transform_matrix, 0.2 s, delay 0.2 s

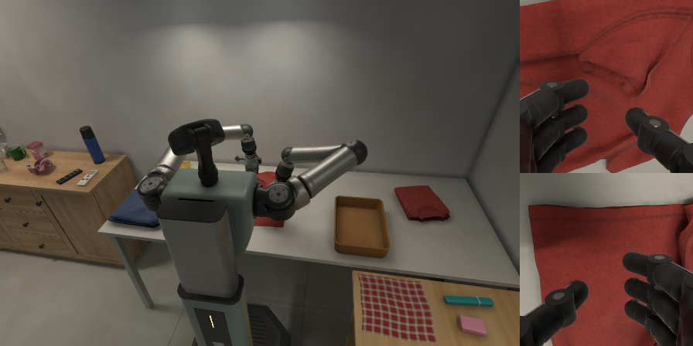R 400 -151 102, 0 29 -96, -13 95 29, 28, tips 0 -24 145, 23 22 147, 0 22 146, -23 22 147. L 617 -22 120, 18 -5 -98, 97 -16 18, 30, tips 0 25 145, 23 -23 147, 0 -23 147, -23 -23 147. Base. Camera -712 -354 1108, 79 18 -58, 18 -98 -7
right matrix: -0.992 -0.129 -0.004 0.400 -0.124 0.948 0.293 -0.151 -0.034 0.291 -0.956 0.102; gripper: 0.028; thumb: 0.000 -0.024 0.145; index: 0.023 0.022 0.147; middle: 0.000 0.022 0.146; ring: -0.023 0.022 0.147
left matrix: 0.170 0.969 0.178 0.617 0.985 -0.164 -0.047 -0.022 -0.016 0.184 -0.983 0.120; gripper: 0.030; thumb: 0.000 0.025 0.145; index: 0.023 -0.023 0.147; middle: 0.000 -0.023 0.147; ring: -0.023 -0.023 0.147
base: 0.000 0.000 0.000

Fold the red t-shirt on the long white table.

right matrix: -0.984 -0.179 -0.005 0.447 -0.176 0.966 0.189 -0.216 -0.029 0.187 -0.982 0.116; gripper: 0.029; middle: 0.000 0.023 0.146
left matrix: -0.102 0.987 0.123 0.573 0.994 0.105 -0.021 -0.004 -0.033 0.120 -0.992 0.126; gripper: 0.031; index: 0.023 -0.022 0.147; middle: 0.000 -0.024 0.147; ring: -0.023 -0.022 0.147
